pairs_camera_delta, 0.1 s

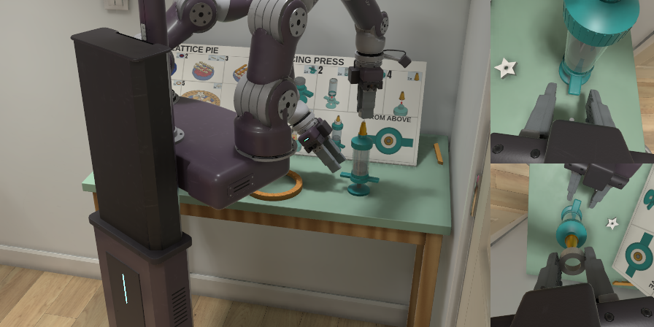R 303 -134 1613, 2 89 46, -12 -46 88, 32. L 246 -2 1714, 64 76 12, -38 44 -81, 40. Base. Camera 1679, -2 -88 -47

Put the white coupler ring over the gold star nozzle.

R: position x=+0 y=+0 z=+0 grip=-6 | L: position x=+10 y=+21 z=+1 rotation rx=+0.1 ry=+0.0 rz=-0.1 | base forward=+0 left=+0 turn_left=+0.0
